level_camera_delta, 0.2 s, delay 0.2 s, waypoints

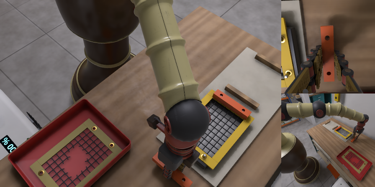R 88 733 246, 0 100 0, -69 0 -73, 23. Base. Camera 1580, 0 83 56, 100 0 0

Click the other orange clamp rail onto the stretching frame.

R530459533500500499477 B500500500
